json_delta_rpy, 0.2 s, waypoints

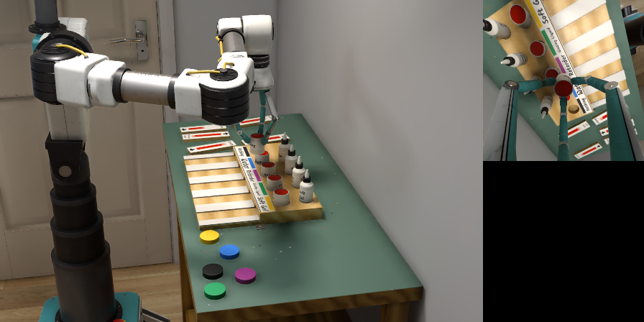R 503 -10 132, 0 -1 -100, -62 79 0, 33, tips 0 -23 198, 20 12 199, -19 11 199. Base. Camera 316 -1632 842, 8 90 -43, 100 -9 -1

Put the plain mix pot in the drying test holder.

{"arm": {"position": {"x": 9.3, "y": 111.4, "z": -13.0}, "rotation": {"roll": 0.6, "pitch": 0.0, "yaw": 0.0}, "grip": 0.11, "thumb": {"thumb_x": 0.0, "thumb_y": 12.9, "thumb_z": -3.5}, "index": {"index_x": -17.4, "index_y": -10.4, "index_z": -5.5}, "middle": {"middle_x": 17.2, "middle_y": -10.4, "middle_z": -5.7}}}
